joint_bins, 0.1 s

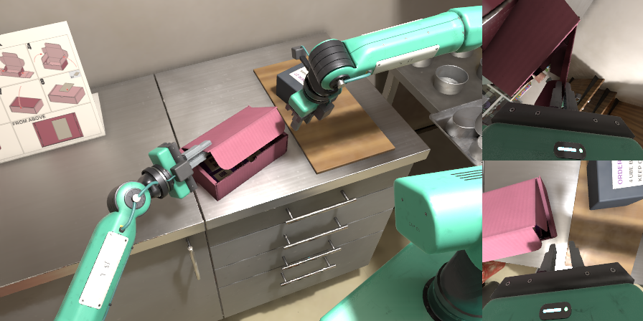R joints 130 42 -108 117 -77 80 -110, 527 -164 115, 31 0 -95, 2 -100 1, 26. L joints 68 49 -60 109 -50 33 -104, 591 59 123, 18 -98 -10, 56 2 83, 5. Torso joints 447. Base. Camera 48 333 786, 54 -36 -76, -60 -80 -4

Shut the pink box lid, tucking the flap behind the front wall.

128 128 128 128 128 128 128 60 132 127 126 126 130 130 136 0 128 128 128 128
